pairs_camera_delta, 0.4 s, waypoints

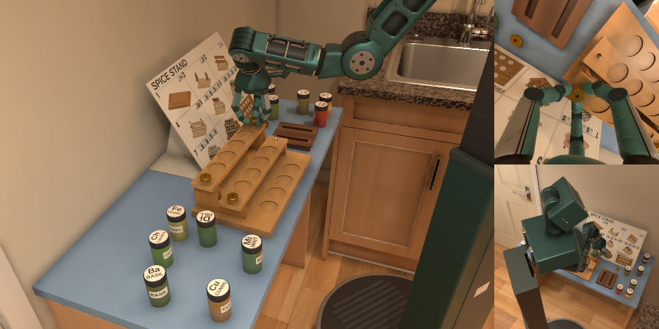R 18 -127 1160, 3 82 57, -25 56 -79, 20, tips 0 -17 152, 16 9 152, -16 10 152. Base. Camera 680, -3 -82 -57

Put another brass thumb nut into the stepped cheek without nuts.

position x=+0 y=-2 z=-2 rotation rx=+0.0 ry=-1.1 rz=-0.8 grip=+6 thumb thumb_x=+0 thumb_y=-3 thumb_z=+1 index index_x=+3 index_y=+2 index_z=+0 middle middle_x=-3 middle_y=+2 middle_z=+0 | base forward=+0 left=+0 turn_left=+0.0
